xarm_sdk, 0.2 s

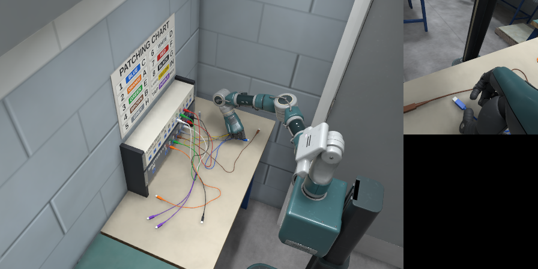R 407 -482 34, -29 -25 -92, -61 79 -2, 8, tips 18 30 107, 18 61 108, 6 43 73, -10 40 65, -21 39 59. Base. Camera 146 774 1345, 25 -65 -72, -92 -39 4
arm.set_servo_cartesian([406.9, -481.9, 34.3, -178.8, -22.7, -143.0])
arm.set_gripper_position(68)
arm.move_thumb(17.6, 29.5, 106.5)
arm.move_index(18.0, 61.1, 107.6)
arm.move_middle(5.8, 43.3, 73.5)
arm.move_ring(-10.3, 40.0, 65.4)
arm.move_little(-20.9, 38.9, 59.0)
base.move(0.0, 0.0, 0.0)

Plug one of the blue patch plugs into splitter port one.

arm.set_servo_cartesian([409.4, -479.5, 31.7, -178.9, -25.4, -150.4])
arm.set_gripper_position(58)
arm.move_thumb(17.6, 31.5, 106.5)
arm.move_index(18.0, 62.1, 107.6)
arm.move_middle(5.8, 43.3, 74.5)
arm.move_ring(-10.3, 40.0, 66.4)
arm.move_little(-21.0, 38.9, 60.0)
base.move(0.1, 0.0, 0.0)
